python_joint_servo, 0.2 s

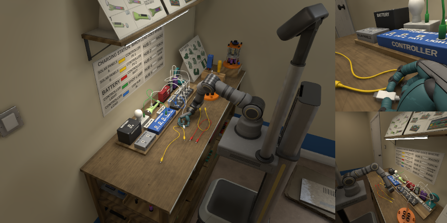R joints -1 66 -30 95 92 87 -91, 446 26 0, -38 70 -60, 88 48 0, 2, tips 15 27 90, 19 48 91, 5 37 55. Torso joints 571. Base. Camera -15 1102 1002, 38 -71 -60, -88 -47 0
arm.servo_j([-0.022, 1.159, -0.515, 1.660, 1.603, 1.521, -1.593])
arm.gripper.move(0.002)
arm.move_thumb(0.015, 0.027, 0.090)
arm.move_index(0.019, 0.048, 0.091)
arm.move_middle(0.005, 0.037, 0.055)
torso.move(0.571)
base.move(0.000, 0.000, 0.000)

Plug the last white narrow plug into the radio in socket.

arm.servo_j([-0.024, 1.147, -0.518, 1.668, 1.599, 1.523, -1.590])
arm.gripper.move(0.000)
arm.move_thumb(0.015, 0.036, 0.086)
arm.move_index(0.017, 0.040, 0.087)
arm.move_middle(0.005, 0.037, 0.053)
